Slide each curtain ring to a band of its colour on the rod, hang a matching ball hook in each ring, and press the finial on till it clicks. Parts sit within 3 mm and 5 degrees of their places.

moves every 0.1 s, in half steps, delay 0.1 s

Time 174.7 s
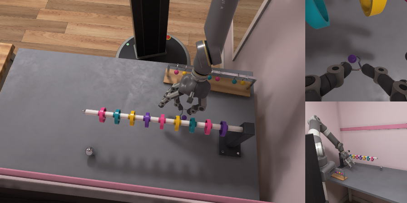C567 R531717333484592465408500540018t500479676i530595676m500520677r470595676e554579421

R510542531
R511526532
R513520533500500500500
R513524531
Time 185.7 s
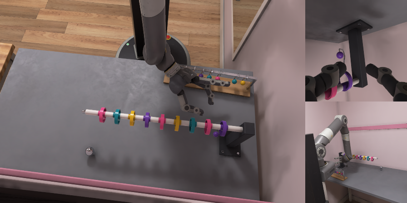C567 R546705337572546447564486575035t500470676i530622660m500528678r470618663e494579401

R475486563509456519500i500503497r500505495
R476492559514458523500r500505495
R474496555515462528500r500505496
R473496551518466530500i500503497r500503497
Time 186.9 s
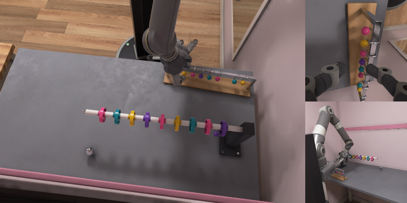C567 R528704374530594516519477595035t500470676i530622660m500528678r470625657e521560420

R486500545506488541500
R490500534503490532500
R494500524501494523500
R498500514502496513500
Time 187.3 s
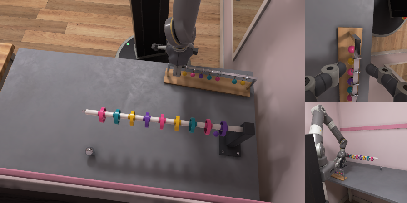C567 R525704382506598520518479596035t500470676i530622660m500528678r470625657e533559428

R500500503500498506500
hold
hold
R499518501
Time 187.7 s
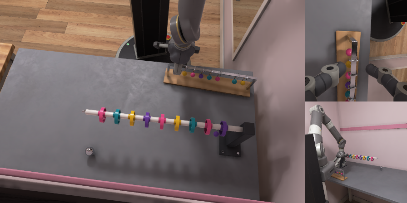C567 R525704383504598520518479596035t500470676i530622660m500528678r470625657e534559428

R497536500
R499540499
R500536497
R500520500
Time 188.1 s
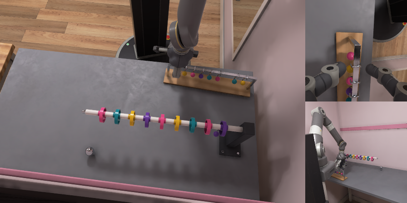C567 R525711382504598521518479596035t500470676i530622660m500528678r470625657e535562424

hold
hold
hold
R500500500
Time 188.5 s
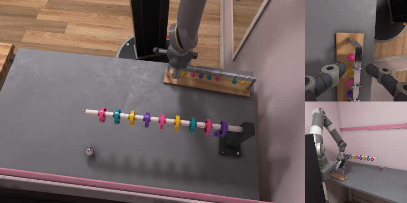C567 R525713382504598520518479596035t500470676i530622660m500528678r470625657e536564423

Rt500504500i500503497m500495500
hold
Rt500504500m500495500
Rt500504500m500495500
Rt500504500m500495500
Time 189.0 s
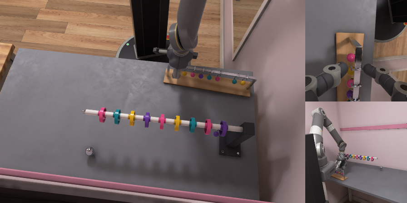C567 R525713382504598520518479596026t500474676i530621660m500523678r470625657e536564423

Rt500504500m500499500
Rt500504500
Rt500504500
Rt500499500m500498499
Rt500501499i500503498m500493498r500498502
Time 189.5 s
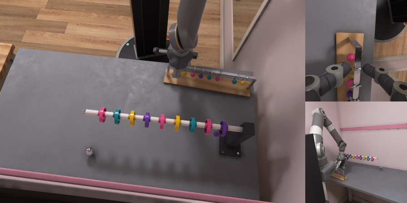C567 R525713382504598520518479596021t500478676i530621660m500522679r470625657e536564423

Rt500504498i500499501m500489496r500494505
Rt500507498i500494505m500487496r500493506
R500492500504502498500t500507498i500492506r500493506
R500476497513502498500i500491507r500492506
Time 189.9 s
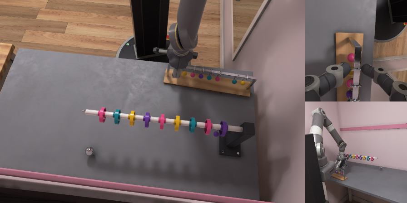C567 R525713383504598521518479596018t500478675i530619662m500519678r470619661e535564423

R500468506520500496500i500492506r500492506
R504472517524500495500i500492505r500492506
R504466522524500495500i500494504r500492505
R502452518518500498500
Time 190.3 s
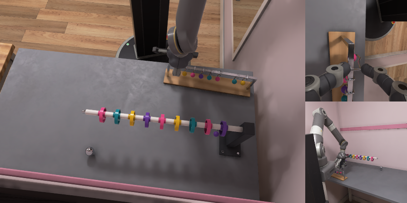C567 R525706385507593535518464592018t500478675i530608670m500519678r470611668e533564421

R501434511510500498500i500495503
R500422506i500496502r500495503
R479438505502502507500r500494503
R444474508499508518500i500498501
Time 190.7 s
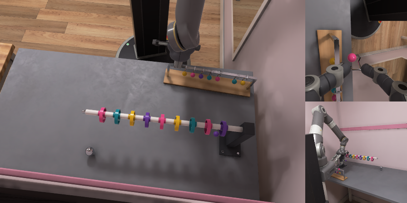C567 R525691387508591540518459590018t500478675i530603673m500519678r470604672e530557428

R416504510496514526500i500496502r500496502
R400518503491516527500r500496502
R389518497487518526500
R388514490483520525500i500497501
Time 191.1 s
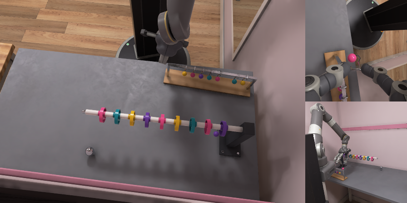C567 R509692389496593537532466588018t500478675i530600674m500519678r470598675e530557429

R390518484481520524500
R396530481483518525500e521530471
R404550478486516525500i500497501m500490497r500499500e533552455
R420572478489514527500e534570439
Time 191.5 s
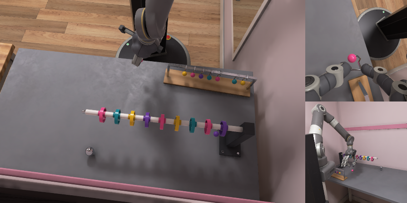C567 R482698385483595526552486585018t500478675i530597675m500519678r470596676e533563422

R440588480493512526500
R462596482497508521500
R487590485499504516500
R505572486
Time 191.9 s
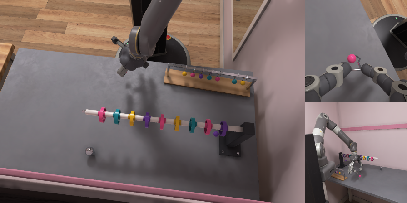C567 R470717381470592525560498580018t500478675i530595676m500519678r470595676e539582408

R518550484497500503500
R525532482
R529522480
R527524482
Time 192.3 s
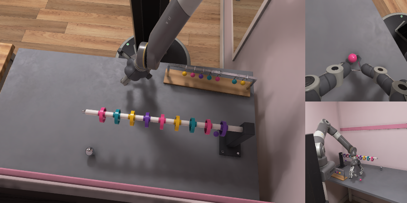C567 R473726378467591525560500580018t500478675i530595676m500519678r470595676e542588406

R525526482
R522526482
R516520488
R508510494
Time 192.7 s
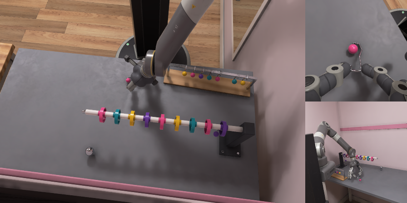C567 R479732374467591525560500580018t500478675i530595676m500519678r470595676e545594404

hold
hold
R500498500t500505498m500492497r500499500
Rt500502499m500497499r500499500
